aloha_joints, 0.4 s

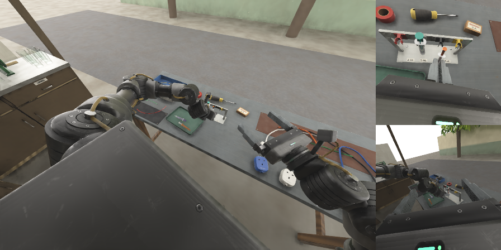R joints 38 18 -36 137 -49 -36 -108, 437 53 329, 41 91 -7, 91 -41 5, 110. L joints 58 49 -74 114 -54 -58 -51, 582 291 77, 70 2 -72, 3 -100 0, 6. Torso joints 747. Camera 106 50 635, 45 41 -79, 67 -74 0
[1.016, 0.864, -1.297, 1.994, -0.948, -1.015, -0.887, 0.05, 0.667, 0.311, -0.626, 2.388, -0.860, -0.631, -1.883, 1.00, 0.747]

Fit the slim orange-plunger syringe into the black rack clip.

[0.977, 0.889, -1.317, 1.985, -0.721, -1.042, -1.079, 0.00, 0.667, 0.310, -0.626, 2.388, -0.860, -0.631, -1.883, 1.00, 0.747]
